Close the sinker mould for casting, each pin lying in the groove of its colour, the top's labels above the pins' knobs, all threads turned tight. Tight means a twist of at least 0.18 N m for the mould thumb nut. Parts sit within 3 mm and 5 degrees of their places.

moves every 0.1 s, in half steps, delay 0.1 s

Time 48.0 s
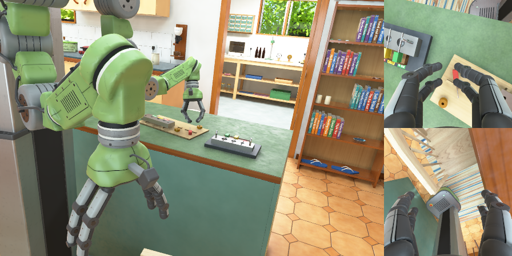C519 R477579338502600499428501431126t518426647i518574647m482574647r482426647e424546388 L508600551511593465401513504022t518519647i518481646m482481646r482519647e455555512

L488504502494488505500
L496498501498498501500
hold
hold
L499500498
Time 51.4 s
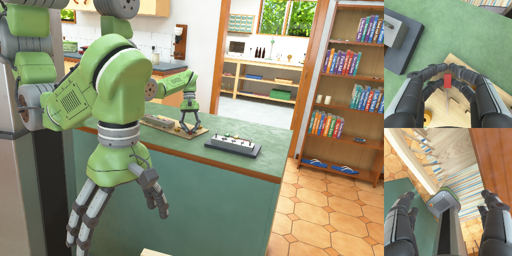C519 R477580338502600499428501431126t518426647i518574647m482574647r482426647e424546388 L506613551510593464401511499000t518507644i518493643m482486646r482513646e454558512

L499452498t500498499i500503499m500510496r500489496
L499442498t500504501i500495502m500502499r500497499
L497458500
Lt500503501
Lt500497500i500503499m500509497r500491497
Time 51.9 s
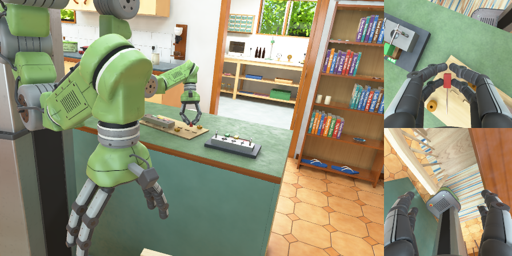C519 R477580338502600499428501431126t518426647i518574647m482574647r482426647e424546388 L506602551511593464401511499003t518510644i518491644m482485646r482514646e454554512

Lt500492497i500511495m500515494r500485493
Lm500515494
Li500507497r500486494
L506494495506508495500t500503501i500497502m500504499r500496499
L518488490517522489500t500504501i500495502m500503499r500498499
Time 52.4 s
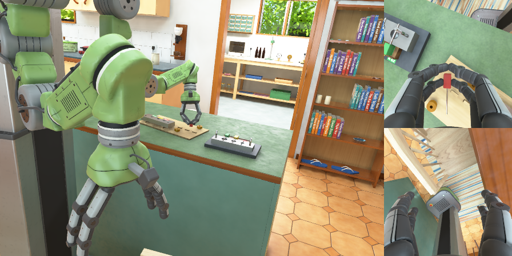C519 R477580338502600499428501431126t518426647i518574647m482574647r482426647e424546388 L506603551511593464401511499000t518506644i518494643m482486646r482513645e454554512

L530484485527538482500t500503501
L540482482534552479500t500500501i500499500m500506498r500494498
L541484481537558479500t500495499i500507497m500512496r500488496
L540486482537560482500t500492497i500511495m500515494r500484494
L538488483536562483500t500494497r500485494
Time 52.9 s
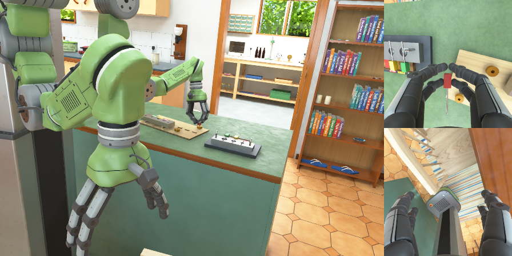C519 R477580338502600499428501431126t518426647i518574647m482574647r482426647e424546388 L517599548516598487414520547000t518506644i518494643m482486646r482513646e453557505

L540490485534566484500t500506502i500494503m500502501r500499501
L538492483534566487500i500494504
L538492483532566491500m500503501
L537492485532568494500m500504500r500497500
L537494488529568497500r500496499
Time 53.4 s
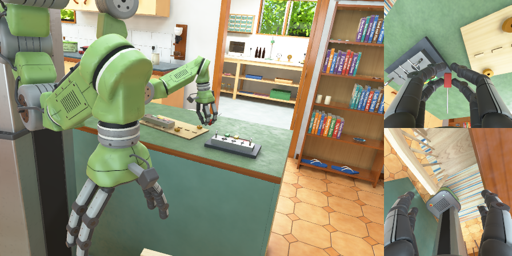C519 R477580338502600499428501431126t518426647i518574647m482574647r482426647e424546388 L526597544522598503453508588007t518512646i518489647m482485648r482515648e452558500

L537496485527568498500m500505499
L537496485527570501500r500495499
L535496486527570504500m500505498r500495498
L537496488525568505500m500505498r500494498
L537496488525568508500m500506498
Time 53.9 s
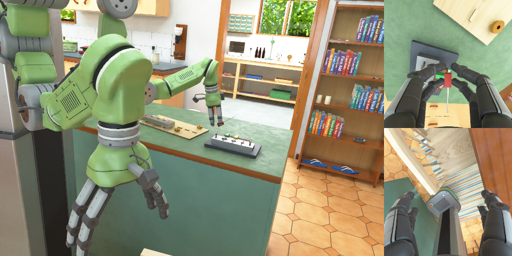C519 R477580338502600499428501431126t518426647i518574647m482574647r482426647e424546388 L536596541525596512513485598008t518512646i518488647m482486648r482515648e455558499

L537498488526570509500m500506498r500493498
L537498488525570511500m500506497r500493497
L538498486524568513500
L540496485524568516500m500507497r500492496
L540498485525568518500
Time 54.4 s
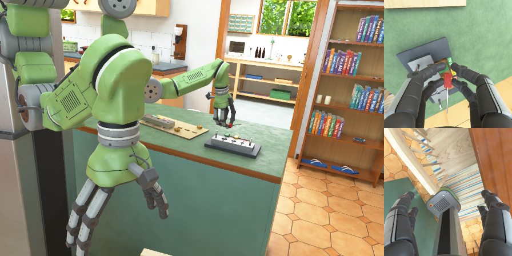C519 R477580338502600499428501431126t518426647i518574647m482574647r482426647e424546388 L547596538524596517568471567008t518512646i518488647m482486647r482514647e461555499

L540498485525568521500r500492497
L540498485525566523500m500508497
L541498484523564525500r500491497
L544498484525564526500m500509497
L545498483526562531500
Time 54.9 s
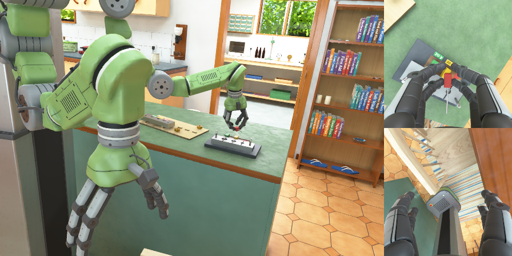C519 R477580338502600499428501431126t518426647i518574647m482574647r482426647e424546388 L557596535517595526597480510008t518512646i518488647m482486647r482514647e472550498

L548498483527562532500
L545498483523554530500r500490497
L537498485519542526500m500510496
L525498489514528517500r500490496
hold
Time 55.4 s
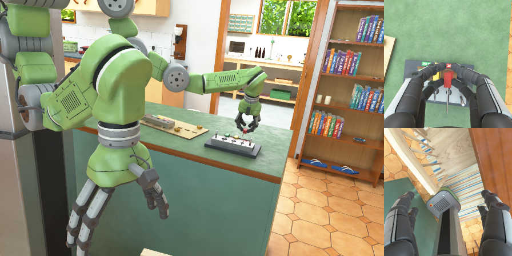C519 R477580338502600499428501431126t518426647i518574647m482574647r482426647e424546388 L569596531507592539593509463008t518512646i518488647m482486647r482514647e487542496

Lm500511496r500489496
hold
hold
L500498500500500500500
L499500498m500512496r500488496
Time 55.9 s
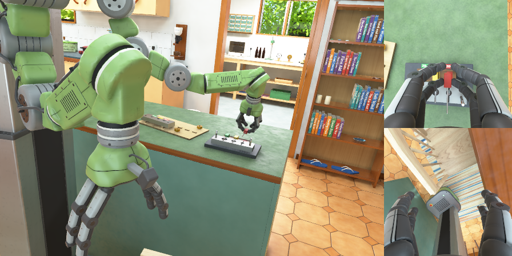C519 R477579338502600499428501431126t518426647i518574647m482574647r482426647e424546388 L569596531507591541591511461008t518512646i518488647m482486647r482514647e488541495

L497514500
L496530501r500488495
L496536501497500500500m500512495
L497532500m500513495r500487495
L497526500r500487495
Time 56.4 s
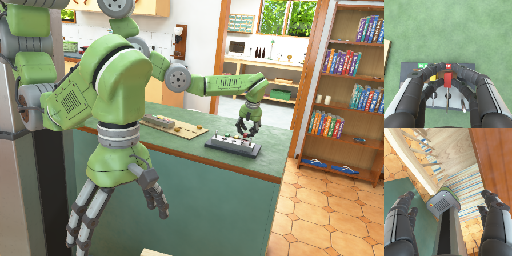C519 R477580338502600499428501431126t518426647i518574647m482574647r482426647e424546388 L569602531507591540591511460008t518512646i518488647m482486647r482514647e488542495

L497518500
L497512500
L497508500m500514494
Lr500486494
hold
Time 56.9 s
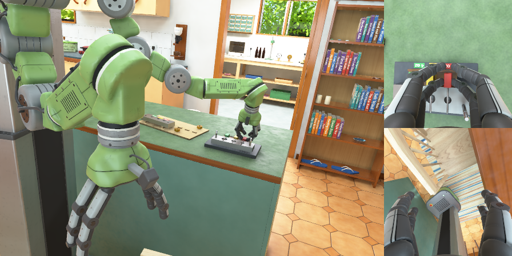C519 R477580338502600499428501431126t518426647i518574647m482574647r482426647e424546388 L569607531507592540591510460008t518512646i518488647m482486647r482514647e488543495

Lm500514494
hold
hold
Lm500515494r500485494
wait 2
L498498501
Lr500484493
Lm500516493
hold
Lt500506500i500493500m500510494r500490494
Lt500507500i500492500m500507494r500493494
Lm500506495r500494494
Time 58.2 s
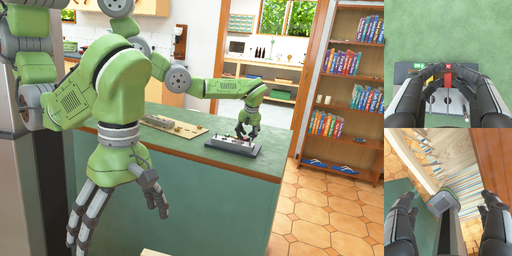C519 R477580338502600499428501431126t518426647i518574647m482574647r482426647e424546388 L569606531507592540591510460014t518515646i518486647m482487646r482514646e488543495

Lm500505496r500494495
Lm500504498r500495497
Lm500503499r500496499
Lm500502499r500497499
Lm500501500r500498500
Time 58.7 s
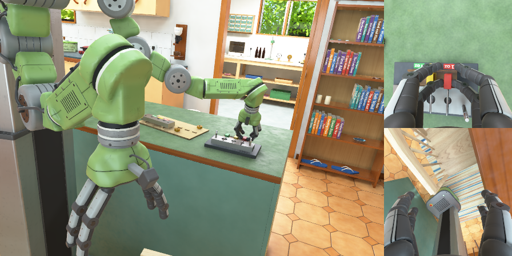C519 R477580338502600499428501431126t518426647i518574647m482574647r482426647e424546388 L569606531507592540591510460023t518519646i518481647m482486644r482514644e488543495

Lr500499500
Lm500500501r500500501
Lm500499501r500501501
Lm500499501r500501501
Lm500498501r500502501
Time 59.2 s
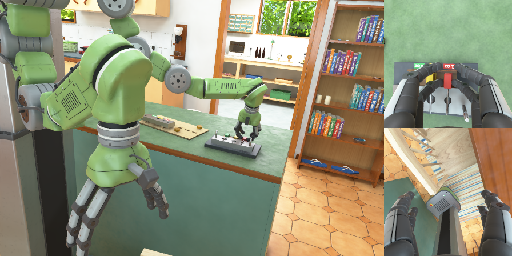C519 R477580338502600499428501431126t518426647i518574647m482574647r482426647e424546388 L569606531507592540591510460023t518519646i518481647m482484645r482516645e488543495

Lm500497501r500503501
Lr500503501
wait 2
L497484500
L497470500
L497450500
